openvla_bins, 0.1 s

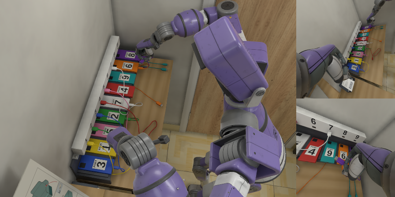R -23 -197 1448, -1 70 72, -88 -35 33, 0, tips 17 38 107, 19 52 108, 7 44 67, -10 41 59. L -71 160 883, 0 58 82, 58 67 -47, 5, tips 17 -32 106, 18 -62 108, 6 -43 74, -10 -41 66. Base. Camera 2078, 0 -58 -82

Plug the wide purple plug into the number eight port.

124 128 128 129 141 148 0 128 128 128 128 127 128 128 128 128 128 128 128 128 128 128 128 128 128 13 128 128 128 128 128 128 128 128 128 128 128 128 128 128 128
